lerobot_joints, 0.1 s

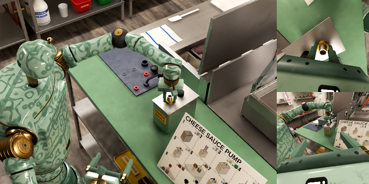R joints 43 46 8 108 -91 103 -72, 437 -249 351, 17 97 -19, 98 -16 11, 110. L joints 114 29 -109 68 -106 104 -86, 594 229 177, 0 1 -100, -100 -3 0, 34. Torso joints 329. Base. Camera 641 -960 1450, -11 69 -72, 99 15 -1
{"right_j1.pos": 42.8, "right_j2.pos": 45.5, "right_j3.pos": 8.1, "right_j4.pos": 108.5, "right_j5.pos": -91.5, "right_j6.pos": 103.5, "right_j7.pos": -71.9, "right_grip.pos": 100, "left_j1.pos": 113.6, "left_j2.pos": 29.4, "left_j3.pos": -109.1, "left_j4.pos": 67.6, "left_j5.pos": -105.5, "left_j6.pos": 103.7, "left_j7.pos": -85.6, "left_grip.pos": 31, "t1.pos": 328.8, "forward.pos": 0.0, "left.pos": 0.0, "turn_left.pos": 0.0}

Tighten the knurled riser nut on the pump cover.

{"right_j1.pos": 42.7, "right_j2.pos": 45.5, "right_j3.pos": 8.2, "right_j4.pos": 108.5, "right_j5.pos": -91.5, "right_j6.pos": 103.5, "right_j7.pos": -71.9, "right_grip.pos": 100, "left_j1.pos": 113.7, "left_j2.pos": 29.4, "left_j3.pos": -109.2, "left_j4.pos": 67.8, "left_j5.pos": -105.5, "left_j6.pos": 103.8, "left_j7.pos": -86.1, "left_grip.pos": 23, "t1.pos": 328.9, "forward.pos": -0.1, "left.pos": -0.1, "turn_left.pos": 0.0}
